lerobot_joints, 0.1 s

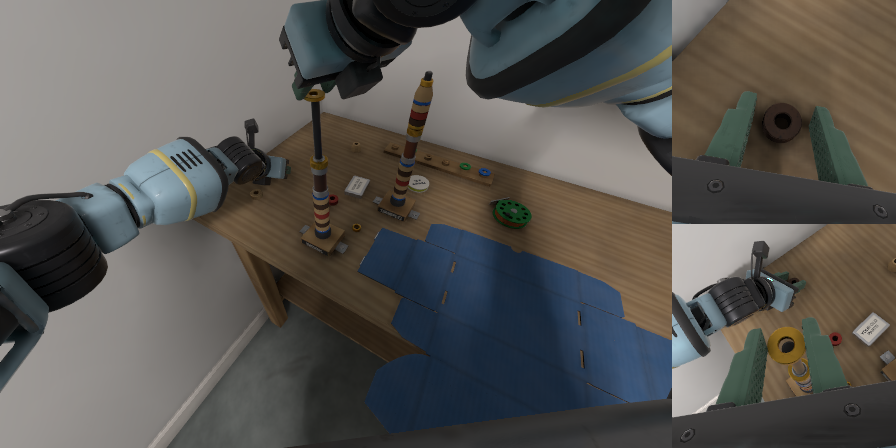R joints 130 26 -70 109 64 -82 -124, 563 -15 1125, 68 33 -65, 45 -89 1, 29. L joints 110 13 -95 49 59 -32 -143, 805 91 822, 73 -24 -65, -31 -95 0, 43. Torso joints 359. Base. Head -6 49. Camera 209 -8 1257, 66 -7 -75, -10 -99 0
{"right_j1.pos": 129.9, "right_j2.pos": 25.7, "right_j3.pos": -70.4, "right_j4.pos": 108.8, "right_j5.pos": 64.0, "right_j6.pos": -82.4, "right_j7.pos": -124.0, "right_grip.pos": 26, "left_j1.pos": 109.7, "left_j2.pos": 12.9, "left_j3.pos": -95.4, "left_j4.pos": 49.2, "left_j5.pos": 59.0, "left_j6.pos": -32.2, "left_j7.pos": -143.3, "left_grip.pos": 39, "t1.pos": 359.0, "forward.pos": 0.0, "left.pos": 0.0, "turn_left.pos": 0.0, "pan.pos": -5.8, "tilt.pos": 48.7}

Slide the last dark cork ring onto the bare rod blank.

{"right_j1.pos": 127.2, "right_j2.pos": 26.4, "right_j3.pos": -71.9, "right_j4.pos": 111.0, "right_j5.pos": 61.0, "right_j6.pos": -81.1, "right_j7.pos": -122.5, "right_grip.pos": 23, "left_j1.pos": 109.3, "left_j2.pos": 12.4, "left_j3.pos": -95.4, "left_j4.pos": 48.3, "left_j5.pos": 59.0, "left_j6.pos": -31.7, "left_j7.pos": -143.6, "left_grip.pos": 39, "t1.pos": 359.0, "forward.pos": 0.0, "left.pos": 0.0, "turn_left.pos": 0.0, "pan.pos": -5.8, "tilt.pos": 48.6}
